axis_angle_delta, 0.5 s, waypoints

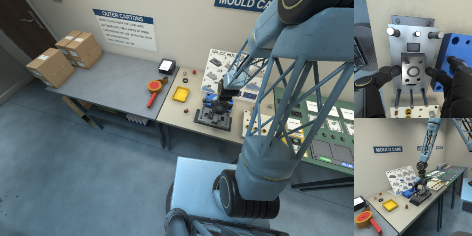R 515 34 33, 8 -1 -100, 98 -16 8, 58, tips 0 -40 166, 30 93 177, 0 41 169, -30 94 177. Base. Camera 8 213 788, 51 7 -86, 14 -99 0

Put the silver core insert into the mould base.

position: 0.0 0.0 3.0; rotation: -0.11 -0.99 -0.03 0.2; gripper: 6.2; thumb: 0.0 -0.4 0.3; index: 0.0 2.7 -1.6; middle: 0.0 0.1 0.2; ring: 0.0 2.5 -1.5
base: 0.0 0.0 0.0
